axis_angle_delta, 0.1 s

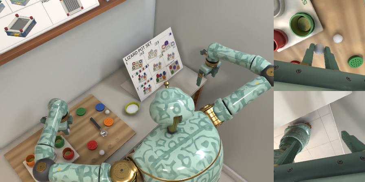R 305 -458 185, -1 1 -100, 0 -100 -1, 110. L 532 313 72, 1 0 -100, 85 -52 1, 26. Base. Camera -231 405 1199, 52 -37 -77, -58 -81 0

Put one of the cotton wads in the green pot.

right position: 0.0 0.0 0.0
left position: -1.0 3.4 2.7; rotation: -0.05 0.85 -0.52 0.6; gripper: 2.2
base: 0.0 0.0 0.0
